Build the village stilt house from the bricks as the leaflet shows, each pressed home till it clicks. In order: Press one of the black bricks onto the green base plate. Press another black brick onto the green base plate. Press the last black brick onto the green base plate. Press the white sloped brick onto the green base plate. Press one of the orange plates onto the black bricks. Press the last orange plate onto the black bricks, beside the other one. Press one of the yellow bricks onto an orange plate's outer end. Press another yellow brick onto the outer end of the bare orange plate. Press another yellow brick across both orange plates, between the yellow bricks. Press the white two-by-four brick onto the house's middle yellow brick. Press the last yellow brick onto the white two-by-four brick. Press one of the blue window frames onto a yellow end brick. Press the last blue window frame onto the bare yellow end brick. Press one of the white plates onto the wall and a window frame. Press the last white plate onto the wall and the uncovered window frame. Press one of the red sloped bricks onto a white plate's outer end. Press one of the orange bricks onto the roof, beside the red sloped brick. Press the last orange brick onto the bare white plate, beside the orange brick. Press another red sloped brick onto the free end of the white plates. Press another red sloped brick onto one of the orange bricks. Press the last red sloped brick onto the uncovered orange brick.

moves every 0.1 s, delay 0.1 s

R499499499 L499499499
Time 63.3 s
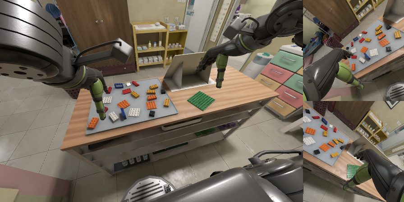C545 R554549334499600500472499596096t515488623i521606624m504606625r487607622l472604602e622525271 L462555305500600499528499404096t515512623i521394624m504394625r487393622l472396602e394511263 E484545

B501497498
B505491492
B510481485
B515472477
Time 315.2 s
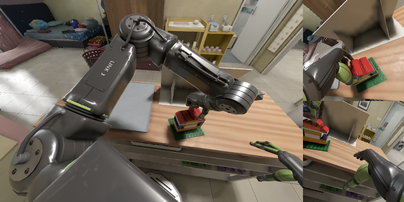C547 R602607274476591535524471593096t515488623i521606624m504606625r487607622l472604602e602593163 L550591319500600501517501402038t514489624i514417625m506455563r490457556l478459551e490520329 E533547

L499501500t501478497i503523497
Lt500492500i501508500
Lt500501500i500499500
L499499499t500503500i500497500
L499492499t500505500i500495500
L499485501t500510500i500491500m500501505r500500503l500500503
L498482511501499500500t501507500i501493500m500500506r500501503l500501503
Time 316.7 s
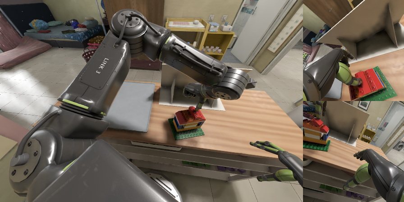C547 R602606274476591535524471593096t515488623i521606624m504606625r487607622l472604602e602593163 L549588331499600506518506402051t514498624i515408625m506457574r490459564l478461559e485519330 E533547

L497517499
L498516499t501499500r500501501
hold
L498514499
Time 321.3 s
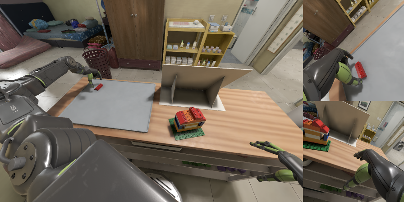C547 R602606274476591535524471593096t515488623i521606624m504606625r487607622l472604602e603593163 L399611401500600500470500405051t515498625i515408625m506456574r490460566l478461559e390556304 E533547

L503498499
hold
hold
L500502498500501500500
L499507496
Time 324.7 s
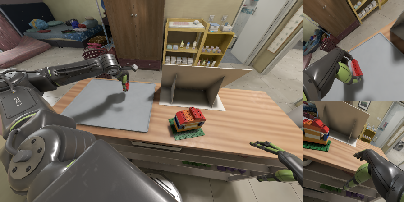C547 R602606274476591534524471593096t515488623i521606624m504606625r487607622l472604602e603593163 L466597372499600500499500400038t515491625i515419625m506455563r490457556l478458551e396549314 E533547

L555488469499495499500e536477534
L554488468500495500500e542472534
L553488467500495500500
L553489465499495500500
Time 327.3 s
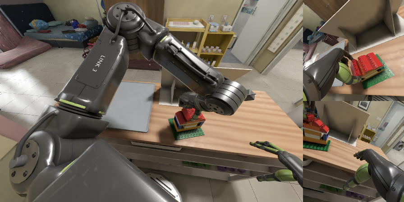C547 R602607274476591535524471593096t515488623i521606624m504606625r487607622l472604602e602593163 L541589317500600500517500401038t515491625i515419625m506455563r490457556l478458551e484515329 E533547

L502501502500499500500
L505502504
L504503503
L501503501
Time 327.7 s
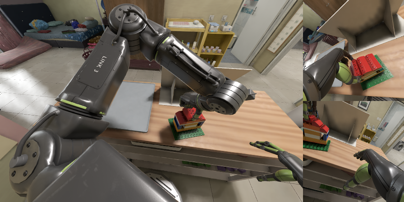C547 R602607274476591535524471593096t515488623i521606624m504606625r487607622l472604602e602593163 L543590318500600500518500402038t515491625i515419625m506455563r490457556l478458551e485516329 E533547

L499503500
L498503500
hold
hold
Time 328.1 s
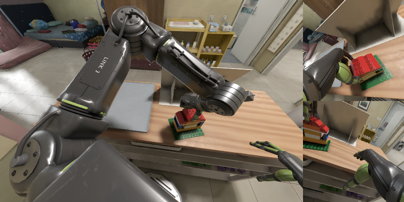C547 R602607274476591535524471593096t515488623i521606624m504606625r487607622l472604602e602593163 L543591319500600500518500402039t515491625i515418625m506455563r490457556l478458551e486517329 E533547

L499501500t502475496i502525495
L499502500t501491500i501509500
Lt500501500i500499500
L498499499t500503500i500497500
L498492499t500504500i500495500
L498485501t500508500i500491500m500501505r500502504l500501502
L496482509501500500500t500505500i500493500m500502507r500501503l501502505
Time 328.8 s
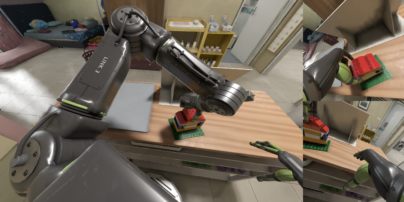C547 R602607274476591535524471593096t515488623i521606624m504606625r487607622l472604602e602593163 L543589318500600500518500402045t515495625i515414626m506455563r490457556l478459551e485515329 E533547

L493483517502500501500t500502500i500497500m500501507r500502507l500501504
L492490523504500501500m500500506r500501504
L492499523504500500500t500499500r500500504l500500502
L495505515m500499503r500500502
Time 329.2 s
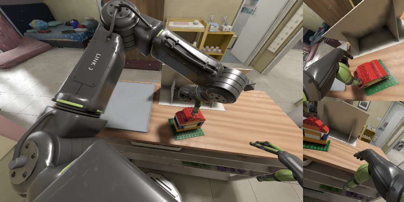C547 R602607274476591535524471593096t515488623i521606624m504606625r487607622l472604602e602593163 L541584326499600504518504402051t515498625i515408626m506457572r490459562l478460556e479514330 E533547

L497508506501500500500r500500502
L499510501m500500501r500500502l500500502e504502500
L499512500500501501500r500500502
L498513500r500501501l501500501
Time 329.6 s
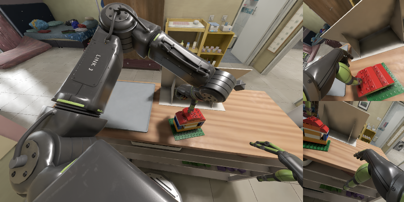C547 R602607274476591535524471593096t515488623i521606624m504606625r487607622l472604602e602593163 L540588329499600505518505402050t514498625i515409626m506456574r490459565l478460558e479515331 E533547

L497517499499500501500l501500501
L497516499
Lt501497500l500501501
hold
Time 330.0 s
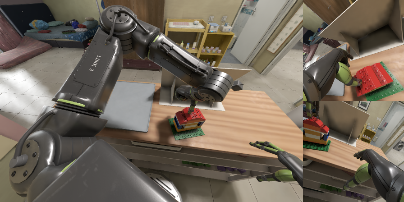C546 R602607274476591535524471593096t515488623i521606624m504606625r487607622l472604602e602593163 L541589329500600502518502402054t514501624i515409626m506457574r490460566l479460559e479517332 E533547

L498514500503500503500t502494501
Lt502493501
hold
L497516500t502492501
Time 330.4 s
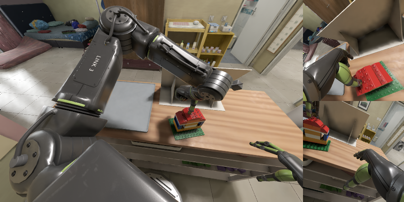C546 R602607274476591535524471593096t515488623i521606624m504606625r487607622l472604602e602593163 L541589329500600501517501402054t514501624i515409626m506457574r490460566l478461560e478517332 E533547

L497518501t503491501
hold
Lt503490501
L497517500504500504500
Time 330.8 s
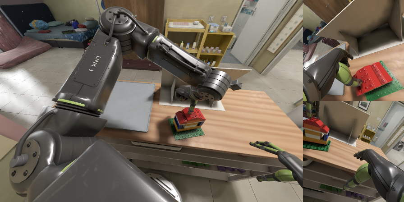C546 R602607274476591535524471593096t515488623i521606624m504606625r487607622l472604602e602593164 L541590329500600500517500402053t514500624i515409626m506457574r490460566l478461560e478517333 E533547

hold
Lt502489502
L498514501t502496502i500494500
L498499499506500502500t502500503i500491500
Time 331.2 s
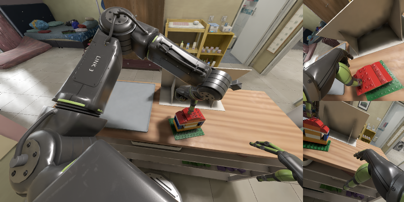C546 R602607274476591535524471593096t515488623i521606624m504606625r487607622l472604602e602593164 L540590329500600500517500401053t515500624i515407626m506457574r490460566l478461560e478517333 E533547

L499484497507499501500t502502502i500492500
L500478498t500505500
L499479498t499506499e500486492
L497478497t498505499
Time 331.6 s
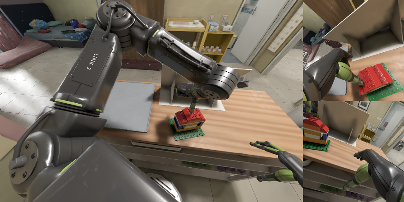C547 R602607274476591535524471593096t515488623i521606624m504606625r487607622l472604602e602593163 L540584328499600505518505402059t517503626i515401626m506457574r490460566l478461560e478514330 E533547

L496472494t498503499
L492467485t499502499e492476487
L488466475e491468480
L485471467e492465474
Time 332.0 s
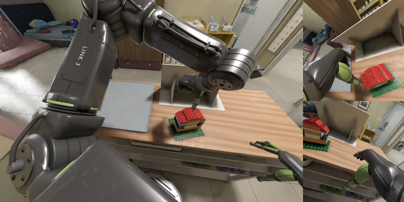C547 R602607274476591534524471593096t515488623i521606624m504606625r487607622l472604602e602593163 L538571323499600506518506402063t515507624i515401626m506457574r490460566l478461560e476506326 E533547

L484479463e494469474
L485486467e496479480
L488492475e498488488
L491496483
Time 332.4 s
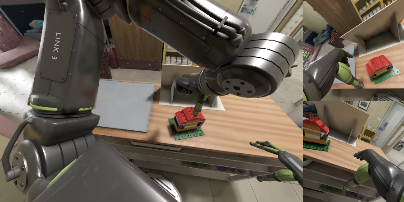C546 R602606274476591535524471593096t515488623i521606624m504606625r487607622l472604602e602593163 L532563308499600506518506402064t515508624i515401626m506457574r490460566l478461560e473493315 E533547

L494498490
L497499495
hold
hold
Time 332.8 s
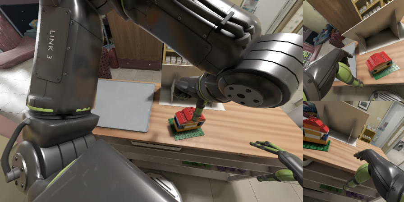C547 R602607274476591535524471593096t515488623i521606624m504606625r487607622l472604602e602593163 L530562305499600506518506402064t515508624i515401626m506457574r490460566l478461560e473492314 E533547

hold
L499499501
hold
hold
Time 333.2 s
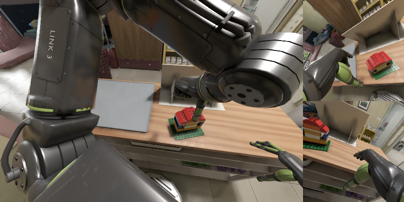C547 R602607274476591535524471593096t515488623i521606624m504606625r487607622l472604602e602593163 L530562305499600506518506402064t515508624i515401626m506457574r490460566l478461560e473492314 E533547

hold
hold
hold
hold
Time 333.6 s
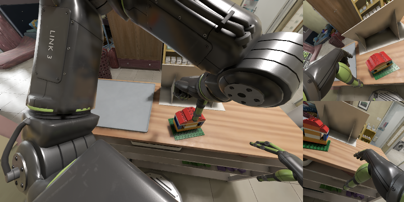C547 R602607274476591535524471593096t515488623i521606624m504606625r487607622l472604602e602593163 L530562305499600506518506402064t515508624i515401626m506457574r490460566l478461560e473492314 E533547

done
